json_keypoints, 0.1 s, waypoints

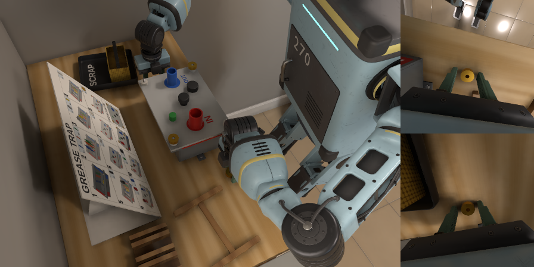R 465 -311 865, 0 0 -100, -99 -15 0, 46. L 312 109 865, 0 0 -100, -16 99 0, 46. Base. Camera 559 524 1705, -19 -55 -81, -96 26 5
{"right": {"points": [465.3, -311.0, 985.3, 497.5, -305.6, 865.2, 432.4, -315.7, 865.3]}, "left": {"points": [311.9, 109.1, 984.7, 306.3, 141.6, 864.7, 316.8, 76.6, 864.7]}, "base": [0.0, 0.0, 0.000]}

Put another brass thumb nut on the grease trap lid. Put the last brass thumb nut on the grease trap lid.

{"right": {"points": [465.5, -311.4, 984.4, 486.2, -307.7, 864.3, 443.7, -313.7, 864.4]}, "left": {"points": [312.6, 108.5, 984.0, 308.4, 130.0, 864.1, 314.9, 87.7, 864.0]}, "base": [0.1, 0.3, 0.000]}
